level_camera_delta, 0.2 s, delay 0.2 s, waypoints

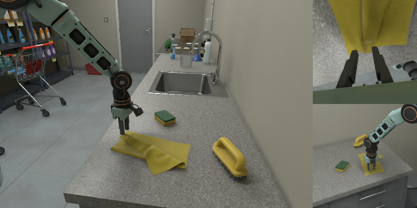R -126 441 656, 0 100 0, -34 0 -94, 28. Camera 464, 0 43 90, 100 0 0

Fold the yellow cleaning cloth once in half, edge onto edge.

R493406468500499501552
